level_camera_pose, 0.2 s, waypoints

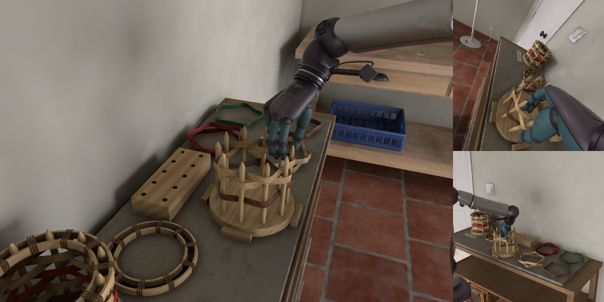R 125 378 631, -5 100 -2, -76 -5 -65, 41, tips 8 9 126, 24 63 125, 8 67 128, -10 43 56, -22 42 51. Base. Camera 525, 1 52 86, 100 -1 0
R531595408495600498424495435041t500500500i500500500m500500500r500500500l500500500 B500500500

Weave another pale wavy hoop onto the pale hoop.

R531595408495600498424495435075t496475494i499510500m498518503r500499500
